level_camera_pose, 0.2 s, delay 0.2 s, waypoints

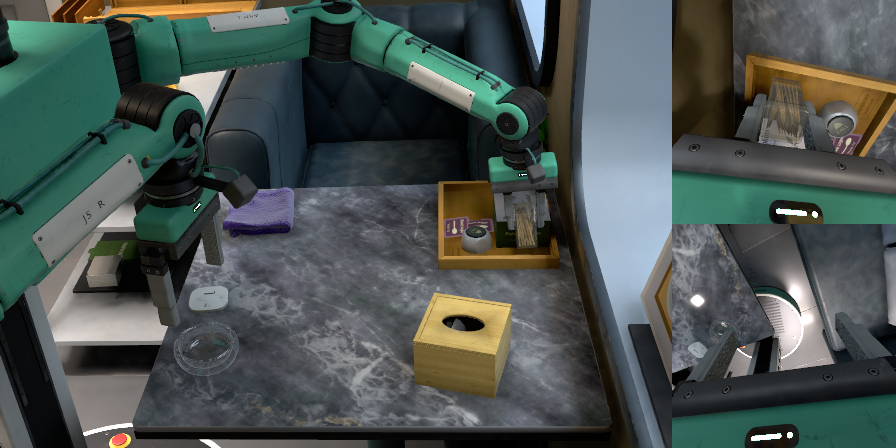R -213 592 838, 0 100 0, -31 0 -95, 110. L 268 852 1334, 8 100 -1, -99 8 10, 39. Camera 1683, -4 53 85, 100 8 0
R447648460500600500469500405110 L567713584508600499401508510039

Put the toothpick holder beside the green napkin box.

R447648459 L567713583509600499401509509037
